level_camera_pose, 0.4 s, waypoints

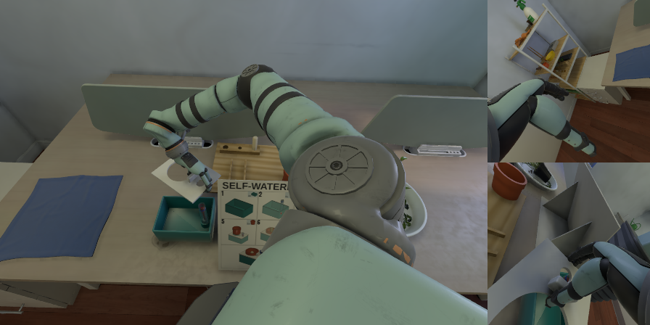R -124 559 408, -1 100 -3, 81 -1 -58, 64, tips 13 1 106, 18 77 106, 3 78 105. L -545 89 -187, 0 100 0, 80 0 -59, 81, tips 13 10 103, 18 -89 104, 3 -90 105. Base. Head -54 48. Camera 1482, 2 75 66, 100 -3 0
R469640352499600497581499442064t500500500i500500500m500500500 L364522203500600500580500441081t500500500i500500500m500500500 B500500500 E500500

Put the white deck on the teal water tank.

R470640346500600498595499467049t502527499i499479499m500488499 E501500
